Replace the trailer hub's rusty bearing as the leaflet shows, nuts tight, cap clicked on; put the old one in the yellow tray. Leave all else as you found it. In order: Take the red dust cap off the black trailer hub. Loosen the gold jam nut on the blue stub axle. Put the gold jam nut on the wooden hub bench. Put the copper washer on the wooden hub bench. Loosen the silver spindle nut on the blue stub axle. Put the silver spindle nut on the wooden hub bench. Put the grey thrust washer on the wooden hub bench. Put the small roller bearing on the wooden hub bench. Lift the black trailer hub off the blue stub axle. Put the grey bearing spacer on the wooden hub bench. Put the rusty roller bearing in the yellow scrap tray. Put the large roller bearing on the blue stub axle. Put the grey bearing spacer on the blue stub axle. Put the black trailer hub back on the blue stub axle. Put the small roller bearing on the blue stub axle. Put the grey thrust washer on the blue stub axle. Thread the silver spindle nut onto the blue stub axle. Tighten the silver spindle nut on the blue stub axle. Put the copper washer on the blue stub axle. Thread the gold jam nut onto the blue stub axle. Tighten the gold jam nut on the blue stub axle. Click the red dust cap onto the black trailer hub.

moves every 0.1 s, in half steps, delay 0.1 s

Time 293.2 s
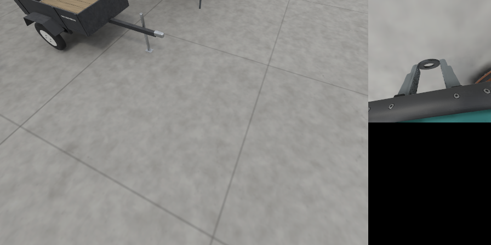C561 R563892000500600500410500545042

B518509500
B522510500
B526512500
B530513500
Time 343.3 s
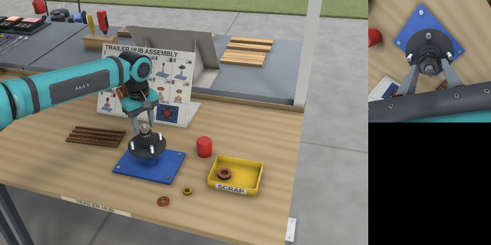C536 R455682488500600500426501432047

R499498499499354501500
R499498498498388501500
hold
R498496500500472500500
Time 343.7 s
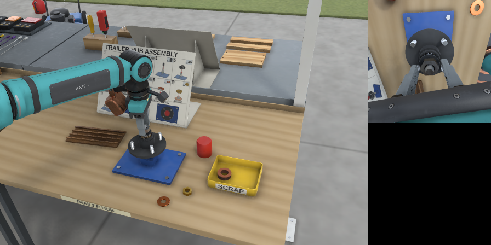C536 R455682488500600500491500400047

hold
hold
R498498498
hold
R498498498500492500500
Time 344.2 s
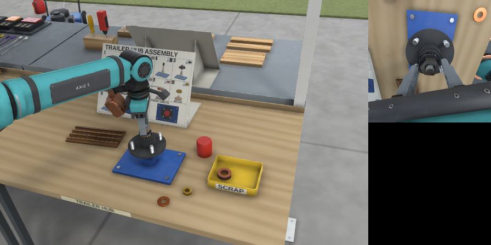C536 R455681488500600500498500400047

R498498498500470500500
R498498498500456500500
R498498498500464500500
hold
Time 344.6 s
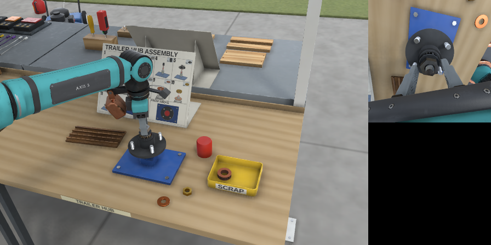C536 R455682488500600500513500401047

hold
R498496500500498498500
hold
hold
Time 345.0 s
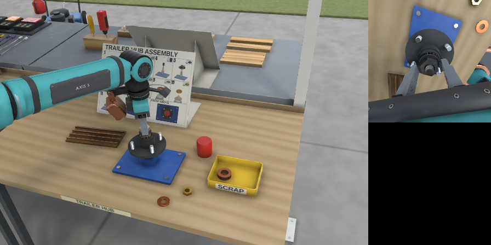C536 R455681488500600500518500402047

R498498500500500500460
R498498500500500500460
R498498500500500500465
hold
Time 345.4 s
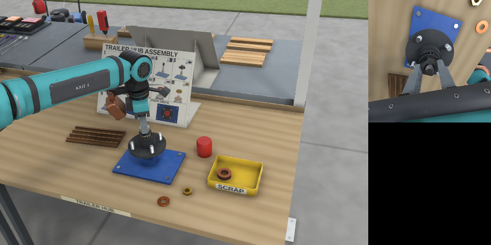C536 R455681488500600500518500402031

R498498500500502500500
R498498500500538500500
R498498500500582500500
R498498498500624500500
R498498498500642500500
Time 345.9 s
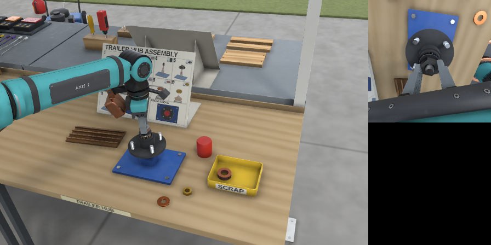C536 R455681488500600500494500400031

R498498498500650500500
R497498499500650500500
R497498499500652500500
R499498499500652500500
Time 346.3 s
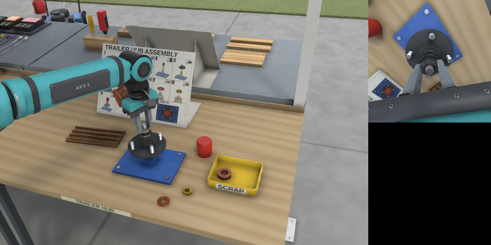C536 R455681488500600500423500436031

R498498499502652501500
R498498499502652501500
R498498500500650500500
R498498498500652500500
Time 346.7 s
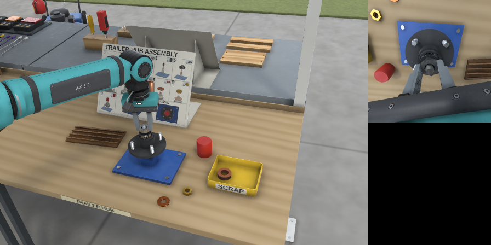C536 R455682488500600500401500515031

R498498499502652500500
R497498499502652499500
R497498500502650499500
R498498499501650498500
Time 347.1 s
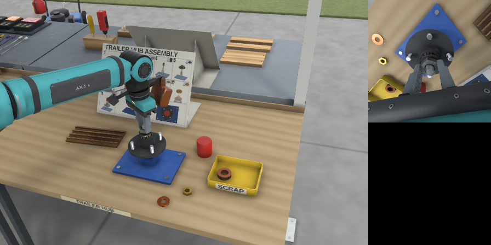C536 R455682488500600500445500583031

R498498499501652498500
R498498499500652500500
R498498498500652500500
R498498498500652500500
